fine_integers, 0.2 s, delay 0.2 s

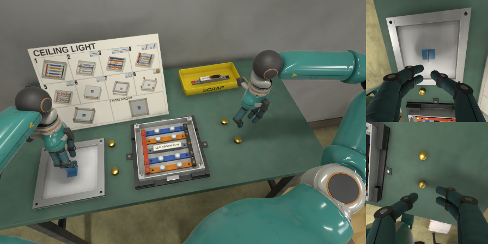R 397 -232 109, -1 -1 -100, 13 -99 1, 35, tips 0 -27 146, 12 25 147, -12 25 147. L 508 321 86, -9 2 -100, 94 -34 -9, 13, tips 0 16 145, 12 -15 147, -12 -15 147. Base. Camera 65 158 738, 53 -25 -81, -41 -91 1
39745,-23246,10939,31252,2096,-95,3490,0,-2661,14574,1152,2533,14705,-1152,2544,14699,50751,32126,8633,-25171,-17656,913,1319,0,1575,14530,1152,-1451,14697,-1151,-1458,14654,0,0,0

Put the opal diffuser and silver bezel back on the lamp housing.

39770,-23247,10906,31245,2098,-105,3528,0,-2701,14560,1151,2543,14698,-1151,2554,14693,51209,34419,5504,-24072,-19036,950,1346,0,1586,14560,1152,-1463,14693,-1152,-1485,14671,4,2,0
